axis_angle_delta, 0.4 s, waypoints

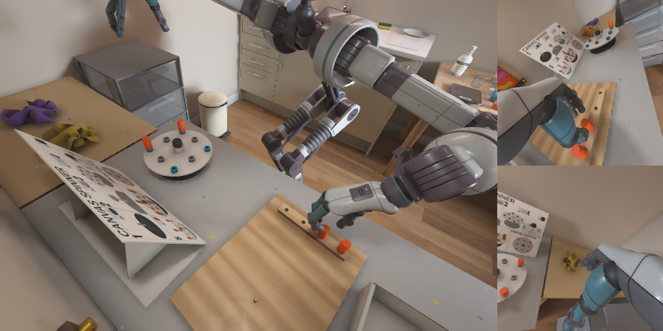R 747 -105 1160, 0 0 -100, 100 0 0, 119, tips 21 -14 152, 30 130 154, 6 130 155. L 507 637 895, 0 -1 -100, -87 50 0, 35, tips 21 -31 153, 34 -86 154, 9 -86 154. Camera 861 782 1405, -37 -58 -72, -87 48 6

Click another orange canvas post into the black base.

right position: 0.0 0.0 0.0; index: 0.0 0.0 0.0; middle: 0.0 0.0 0.0
left position: 0.2 -0.1 -2.6; rotation: 0.63 0.76 -0.15 0.2; gripper: 3.5; thumb: 0.0 -0.1 0.0; index: 0.0 0.1 0.0; middle: 0.0 0.1 0.0
